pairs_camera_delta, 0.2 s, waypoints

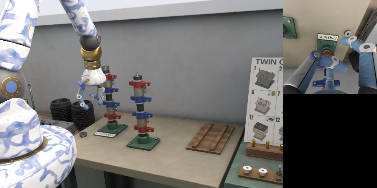R -173 43 1112, 3 93 36, -67 -25 70, 50, tips 0 28 102, 31 18 147, -31 18 147. Base. Camera 1268, -9 -96 -28

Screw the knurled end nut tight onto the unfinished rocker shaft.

position x=-67 y=+78 z=+75 rotation rx=-4.8 ry=-6.2 rz=-5.3 grip=-1 thumb thumb_x=+0 thumb_y=+1 thumb_z=+1 index index_x=+0 index_y=+0 index_z=+0 middle middle_x=+1 middle_y=+0 middle_z=+0 | base forward=+0 left=+0 turn_left=+0.0
